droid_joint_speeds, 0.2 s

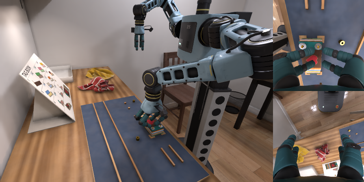R joints -15 136 29 129 -50 69 139, 353 -210 294, 0 0 -100, 0 100 0, 112, tips 19 -66 131, 19 66 131, -19 66 131, -19 -66 131. L joints 70 82 -99 124 -109 68 67, 347 320 45, 0 0 -100, 94 35 0, 16, tips 19 16 109, 19 -16 109, -19 -16 109, -19 16 109. Torso joints 724. Base. Camera 454 801 440, -8 -90 -43, -100 8 2

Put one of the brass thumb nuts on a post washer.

[-0.01, 0.00, 0.00, -0.01, 0.00, 0.00, 0.00, 0.00, 0.000, 0.000, 0.000, 0.000, 0.000, 0.000, 0.000, 0.000, 0.000, 0.000, 0.000, 0.000, 0.07, -0.18, 0.11, 0.09, 0.06, 0.20, 0.22, 0.85, 0.000, 0.000, 0.000, 0.000, 0.000, 0.000, 0.000, 0.000, 0.000, 0.000, 0.000, 0.000, 0.000, 0.000, 0.000, 0.00]
